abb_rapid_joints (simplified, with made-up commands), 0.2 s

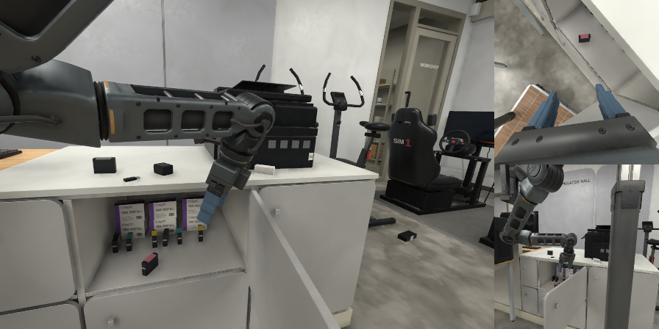R joints -64 55 136 136 -17 -103 50, 570 -34 266, 28 23 -93, 70 -71 4, 70. Torso joints 240. Camera 149 156 480, 81 -54 -24, -54 -84 5
MoveAbsJ [-64.4,54.8,135.9,136.5,-16.9,-103.1,50.0], v10, fine, tool0;
g_MoveTo 70.0;
Set_torso [239.7];

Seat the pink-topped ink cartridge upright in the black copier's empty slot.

MoveAbsJ [-68.1,54.9,138.0,130.1,-17.1,-101.5,46.8], v300, fine, tool0;
